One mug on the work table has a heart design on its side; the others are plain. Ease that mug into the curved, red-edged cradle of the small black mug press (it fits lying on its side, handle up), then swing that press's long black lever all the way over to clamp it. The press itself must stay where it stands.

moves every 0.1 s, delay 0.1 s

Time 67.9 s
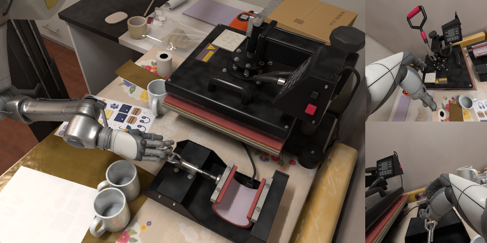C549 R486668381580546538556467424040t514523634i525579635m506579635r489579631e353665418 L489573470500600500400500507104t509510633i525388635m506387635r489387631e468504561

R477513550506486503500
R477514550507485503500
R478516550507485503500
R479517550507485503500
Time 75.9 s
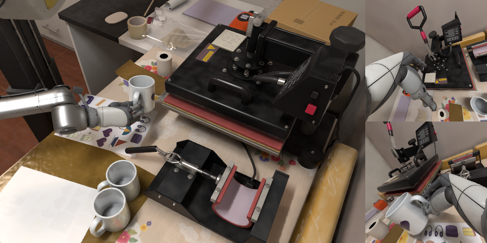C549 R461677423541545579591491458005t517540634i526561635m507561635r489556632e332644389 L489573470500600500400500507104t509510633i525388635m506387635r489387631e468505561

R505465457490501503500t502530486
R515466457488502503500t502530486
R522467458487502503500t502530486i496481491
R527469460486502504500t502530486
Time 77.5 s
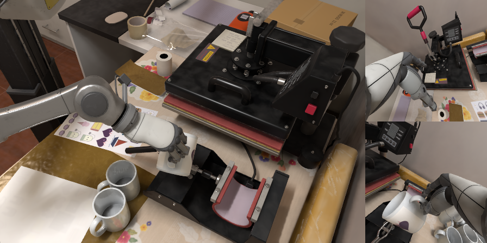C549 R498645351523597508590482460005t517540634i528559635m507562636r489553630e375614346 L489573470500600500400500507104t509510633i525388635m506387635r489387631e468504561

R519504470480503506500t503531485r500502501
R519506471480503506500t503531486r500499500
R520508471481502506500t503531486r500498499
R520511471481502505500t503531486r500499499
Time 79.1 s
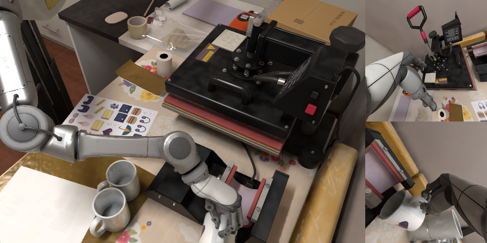C549 R526677320504589455591478464005t517539634i526559634m507562636r489554631e412628358 L489573470500600500400500507104t509510633i525388635m506387635r489387631e468504561

Rt505532485i498482492
Rt505532485i499483492m500489494
Rt505532485i498482492
R500500504500501500500t505532486
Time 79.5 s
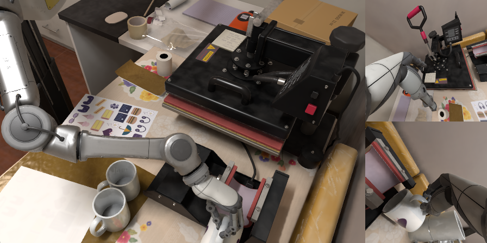C549 R526678320504589455591477464005t517539634i523560635m507560635r489554631e413629359 L489573470500600500400500507104t509510633i525388635m506387635r489387631e468504561

R501502509500502500500t505531485i500482492
R503503514500502500500t504531486
R504502517499502500500t504531486
R506500518t504531486i496481491
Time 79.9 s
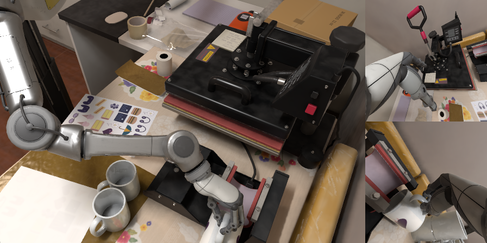C549 R528680323503589455590478462005t517540633i526560635m507561635r489554631e415630361 L489573470500600500400500507104t509510633i525388635m506387635r489387631e468504561

R507499519t504531486
R509498520t504531485
R510498522t504531485
R512499525t505532485i495483492r500498499
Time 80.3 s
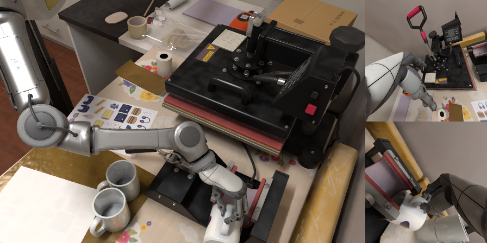C549 R531680330503589454590477462005t517539634i527558634m508562636r489555631e418633364 L489573470500600500400500507104t509510633i525388635m506387635r489387631e468504561

R513500529t505533485i495485493m498486493r500495498
R513500531t505533485m497483493r500500501
R513502533t505532485i494484492m497481492r500504502
R513501531t504530486m498479490r500509504e517503514
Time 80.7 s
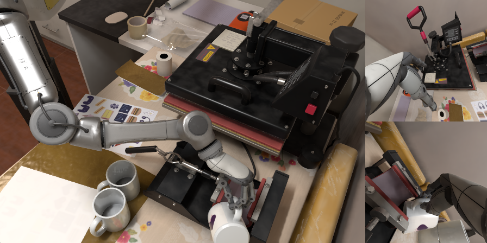C549 R536680339503588453590477463006t517540633i526559635m507567637r489549628e423634369 L489573470500600500400500507104t509510633i525388635m506387635r489387631e468504561

R512502531t504530486
R512502528t504529486i496480490m498477488
R512500526t504528487i495478489m497478489
R511498523t504528486i493477488r500511505
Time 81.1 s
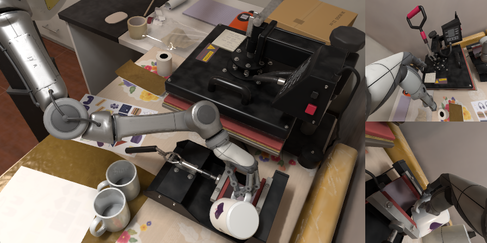C549 R541681347502588453590478462005t517542633i530558634m508567637r489548628e428636373 L489573470500600500400500507104t509510633i525388635m506387635r489387631e468504561

R507500516t504527487i492486493m498476488
R503502507t503525488i495491495m497474486r500508503
Rt503526487i498492496m497475487r500507502
R499500499t503527487m496477488r500507503 L498499498
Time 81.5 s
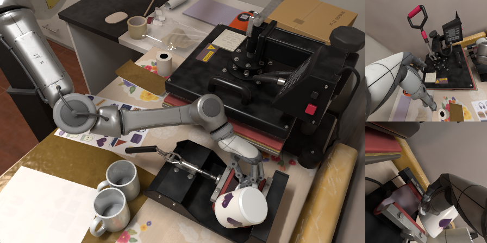C549 R545682353502589454590478462000t518544632i524552632m511568638r489552630e432637377 L489573471500600500400500507104t509510633i525388635m506387635r489387631e468504561

Rt503527487r500506502
Rt503526487
R498497501t502525487m501477489r500512504
R497494500t502525487m502476488
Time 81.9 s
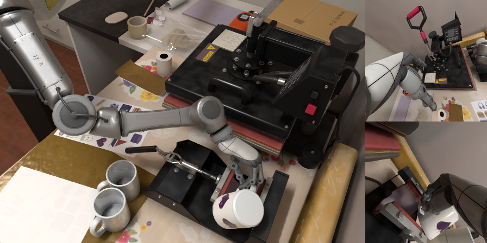C549 R545683352503589455589478461000t518546632i525554633m504569638r489548628e432637377 L489573470500600500400500507104t509510633i525388635m506387635r489387631e468504561

R495492498t502524487m501474486
R495491497t502525487m497475487r500509503 L498499501
R495492496t502525487m499477489r500507503
R495493497t502523488m504477489r500516506
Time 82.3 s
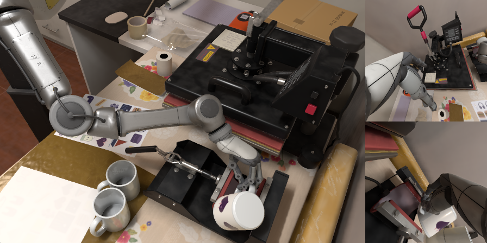C549 R543680351503589455590478462000t518548631i525555633m500569637r489546627e431636376 L489573470500600500400500507104t509510633i525388635m506387635r489387631e468504561

R496494498t502523488m504473485r499519508
Rt502523488m500474486r499514505
Rt502523488m499474487r499512504
Rt502524488m499476488r500510503
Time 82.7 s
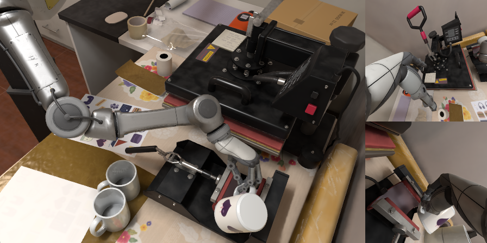C549 R542679350502589455589478461000t518547631i525555633m509569638r488554632e430636374 L489573470500600500400500507104t509510633i525388635m506387635r489387631e468504561

Rt502524488r500507502
R499497501501500499500t503525488m494478489r500498499
R498495499503501497500t502525488r500503501
R497492496506503495500t502525487m497477488
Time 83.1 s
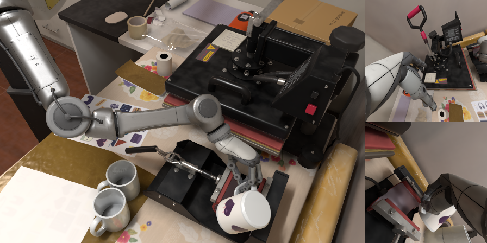C549 R542679350503589455589477461000t518546632i524554633m510568637r488555631e430636374 L489573470500600500400500507104t509510633i525388635m506387635r489387631e468504561

R496489493509504493500t502525487
R495486491511506491500t503525487
R494485489513507489500t503525488
R493486488514507489500t502525488
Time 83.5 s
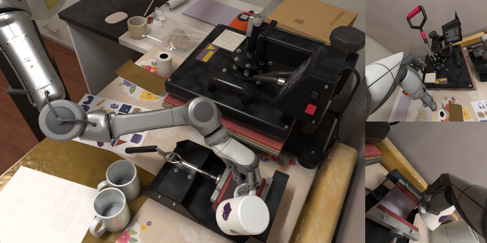C549 R541675347510594468583474451000t518546632i524554633m509568637r488556632e426636372 L489573470500600500400500507104t509510633i525388635m506387635r489387631e468504561

R491489487514507489500t502525488
R490491487514508488500t502525487e486503494
R489493486513508488500t502525487
R489494485513507489500t502525487r501504501
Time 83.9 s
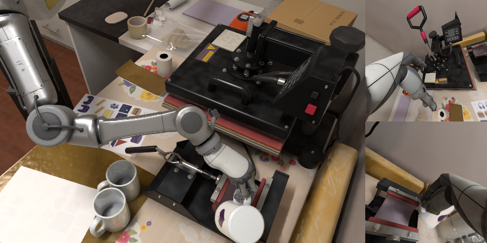C549 R538671342524596486573473437000t518546632i524554633m509568637r488556632e420638370 L489573470500600500400500507104t509510633i525388635m506387635r489387631e468504561

R489495484514507489500t502525487
R489496484514508489500t502525487
R488496485513508489500t502525487m496477488r500503501
R488496486513508489500t502525487
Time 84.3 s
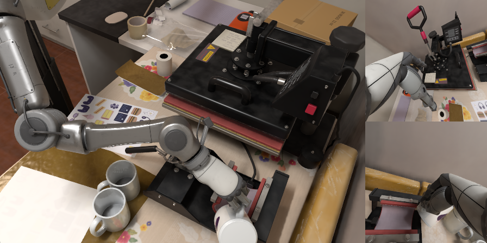C549 R535670336538592502561476425000t518546632i524554633m509568637r489556632e413640369 L489573470500600500400500507104t509510633i525388635m506387635r489387631e468504561

R488498486514508489500t502525487
R489499486514508489500t502524488m499477489r501508502
R489501486513507489500t502524488
R489502487513507489500t502524488m499476488
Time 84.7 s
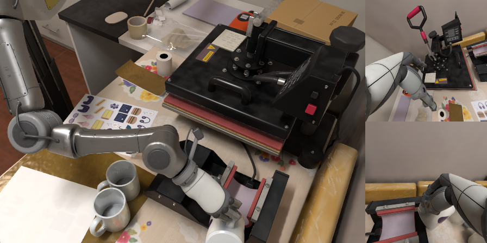C549 R531670330553583515549484414000t518546631i525555633m507568637r488553631e407643370 L489573470500600500400500507104t509510633i525388635m506387635r489387631e468504561

R489503488514508489500t502524488r500507502
R489504489514508489500t502524488r500506502
R489506489514508489500t502524488m499478489
R490506489513507489500t502524487m499477488
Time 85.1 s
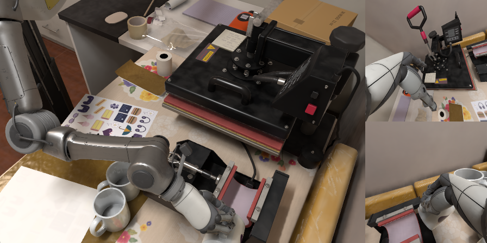C549 R528671325568570524538495408000t518546631i525555633m507568637r488552630e403647373 L489573470500600500400500507104t509510633i525388635m506387635r489387631e468504561

R491505491512507490500t502524488m498476488
R492504493509506492500t502525487i497488494m497475487r500503502
R494502495507504494500t503525487
R496500497504502497500t503525487m498477488r500504502
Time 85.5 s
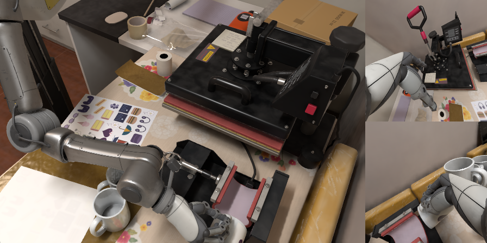C549 R525674322578556528530506405000t518546631i524555633m505567637r488551630e401651377 L489573470500600500400500507104t509510633i525388635m506387635r489387631e468504561

Rt502525488m502484494r500507502
R499498501500501500500t502524488
R499498502t502523488
Rt502523488i498484493m501486494r500508504
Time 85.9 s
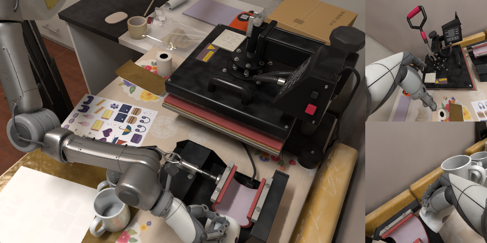C549 R524674321580553528528508404000t519549631i523558634m505562636r489545627e401651377 L489573470500600500400500507104t509510633i525388635m506387635r489387631e468504561

Rt502523488r500506503
Rt502523488
Rt502523488m500488495r500506503
R499497501t502523488i499483493m500488495
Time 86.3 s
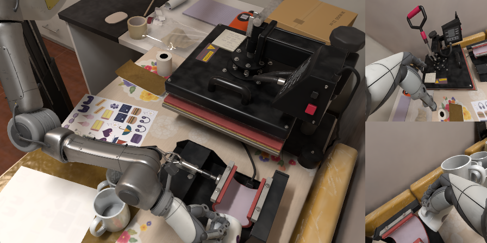C549 R524674321580554528528508404000t519549631i523558634m506560635r489544626e401651378 L489573470500600500400500507104t509510633i525388635m506387635r489387631e468504561

Rt502523488
Rt502523487i497482492m499489495r500505503
Rt502523488i494484493m498489495
Rt502523488
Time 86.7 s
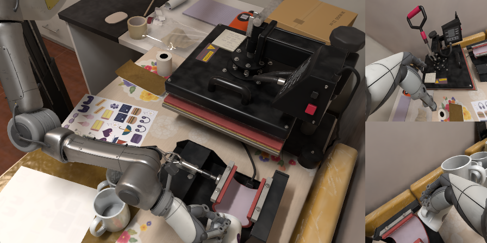C549 R525674321580554528528508404000t519551631i525558635m507558635r489544626e401651378 L489573470500600500400500507104t509510633i525388635m506387635r489387631e468504561

Rt502523488i496482492m499489495r500505503
R499498501501500500500t502523488
R500499501502502501500t502523488i497480491r500506504
R501500501503504502500t502523487m499489495r500505503
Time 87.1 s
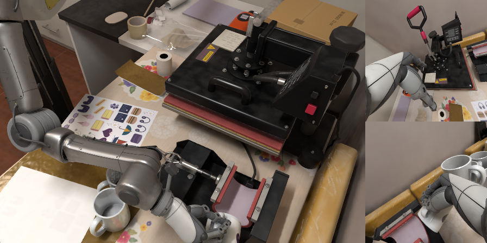C549 R525674321580553528528509404000t519552631i526558635m507557635r489543626e401651378 L489573470500600500400500507104t509510633i525388635m506387635r489387631e468504561

R501502501504505503500t502523487
R502503501506506504500t502523487
R502503500506507504500t502523487m498489495r500504502
R503503500507507504500t502523487
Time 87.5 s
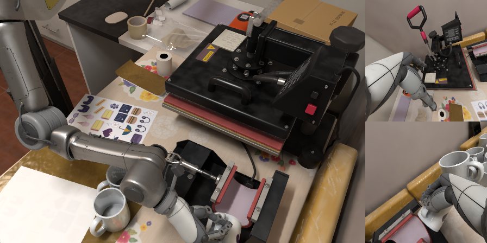C549 R526675321579555526520517404000t519552631i527558635m508557635r489543627e405652380 L489573470500600500400500507104t509510633i525388635m506387635r489387631e468504561

R502503500507507505500t502523487
R503502501506507505500t502523487e516496502
R503503501506507505500t502523487
R503503500506507504500t502523487
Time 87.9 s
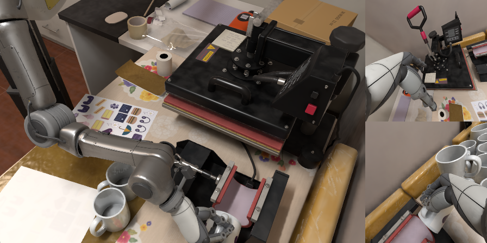C549 R527678320578558524509527404000t519552631i527558635m507557635r489542626e410652382 L489573470500600500400500507104t509510633i525388635m506387635r489387631e468504561

R501501500505506503500t502523487
R500501501503504503500t502523487
R500500502502503502500t502523487
R500499501t502523487
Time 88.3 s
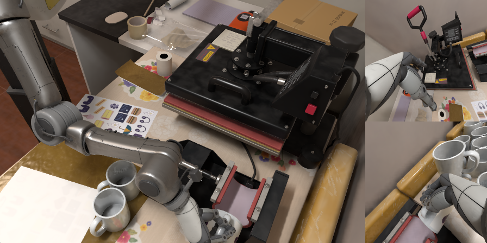C549 R528679320577559522501534406000t519552631i527558635m507557635r489542626e415651383 L489573470500600500400500507104t509510633i525388635m506387635r489387631e468504561

Rt502523487
Rt502523487
Rt502523487
Rt502523487
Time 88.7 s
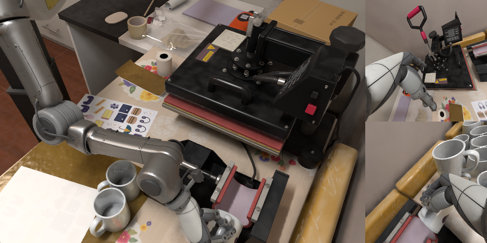C549 R528679320577559521500534406000t519552631i527558635m507557635r489542626e416651383 L489573470500600500400500507104t509510633i525388635m506387635r489387631e468504561

R500498502500499500500t502523487
R502499503t502523487
R504499504499498501500t502523487
R504499505t502523487
R504498505499499500500t502523487
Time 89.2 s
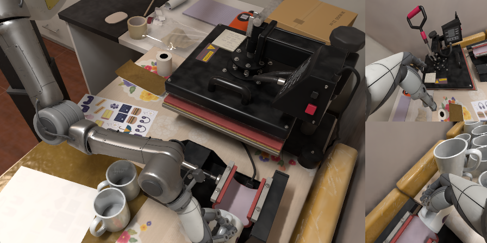C549 R530680320577560523501534406000t519552631i527558635m507557635r489542626e417650383 L489573470500600500400500507104t509510633i525388635m506387635r489387631e468504561

R503499506t502523487
R502498506t502523487
R501498507t502523487
R501498507t502523487
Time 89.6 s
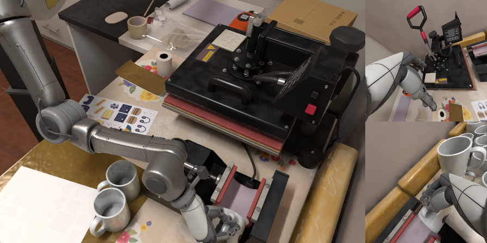C549 R532680322577560523502534406000t519552631i527558635m507557635r489542626e418650384 L489573470500600500400500507104t509510633i525388635m506387635r489387631e468504561

R502498507t502523487
R502498507t502523487
R502498507t502523487
R502498507t502523487
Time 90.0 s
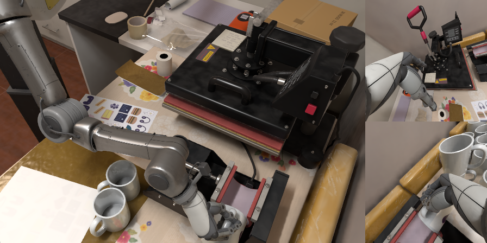C549 R533680324577560523502534406000t519552631i527558635m507557635r489542626e419651385 L489573470500600500400500507104t509510633i525388635m506387635r489387631e468504561

R501497506t502523487
R500498504t502523487
R499498502t502523487
Rt502523487
